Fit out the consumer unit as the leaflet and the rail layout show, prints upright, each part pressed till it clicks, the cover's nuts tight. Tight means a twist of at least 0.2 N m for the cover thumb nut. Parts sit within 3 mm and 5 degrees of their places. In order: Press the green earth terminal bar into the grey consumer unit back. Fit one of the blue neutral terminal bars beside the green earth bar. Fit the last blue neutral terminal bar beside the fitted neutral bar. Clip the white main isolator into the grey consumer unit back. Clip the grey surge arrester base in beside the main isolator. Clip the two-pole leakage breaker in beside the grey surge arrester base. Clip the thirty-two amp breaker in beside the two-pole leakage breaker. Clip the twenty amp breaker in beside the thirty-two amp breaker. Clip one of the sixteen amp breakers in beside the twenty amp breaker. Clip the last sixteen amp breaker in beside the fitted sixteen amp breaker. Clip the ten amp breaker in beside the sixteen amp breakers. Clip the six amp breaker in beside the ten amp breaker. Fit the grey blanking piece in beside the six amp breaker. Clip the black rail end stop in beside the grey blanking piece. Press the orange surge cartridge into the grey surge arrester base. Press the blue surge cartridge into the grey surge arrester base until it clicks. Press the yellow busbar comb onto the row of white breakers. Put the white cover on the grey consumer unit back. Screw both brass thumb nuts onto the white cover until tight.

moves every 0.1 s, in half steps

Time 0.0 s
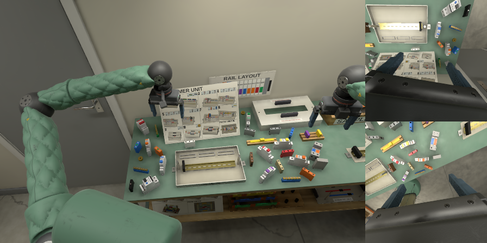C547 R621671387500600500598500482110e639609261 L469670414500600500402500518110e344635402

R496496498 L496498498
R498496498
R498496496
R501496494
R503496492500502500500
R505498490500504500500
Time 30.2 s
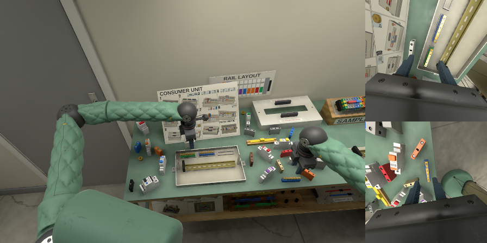C547 R602725374500600500508500400032e653669258 L489724418501600501513500401061e362662413

R497562486500522500500 L371498524498482502500
R499546494500510500500 L373500524500482502500
R500524496 L375498522500484500500
R500506498 L375496522500484500500e395500448
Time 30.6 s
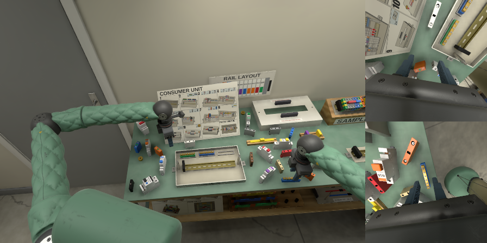C547 R602736372500600500497500400032e653670257 L459724423501600500527500404061e337663403

Re501502512 L371496524500482500500
L377498528500482502500
L380496537500482502500
L398502552500482500500
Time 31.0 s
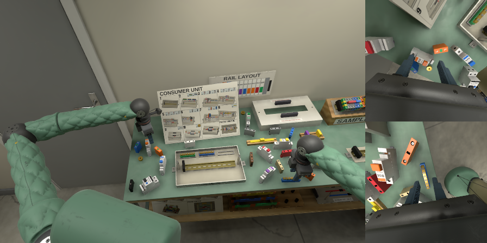C547 R602735372500600500497500400032e653670257 L433724430500600500540500408061e315663390

L417498572500482500500
L441498591500484502500
L458498604500484502500
L468498603502484500500e526500521
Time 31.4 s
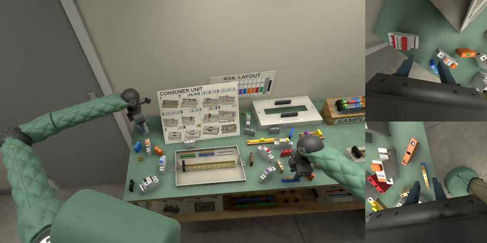C547 R602736372500600500497500400032e653670257 L421724450500600499551499414061e311664386

L475498596502486500500e530496523
Re501500512 L480496576502490500500
L487496555502492500500
L493496529
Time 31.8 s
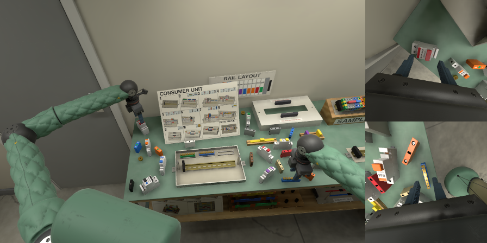C547 R602735372500600500497500400032e653670257 L417724465500600500557500418061e315663389

L497504510
L498500502
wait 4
L498498498
hold
hold
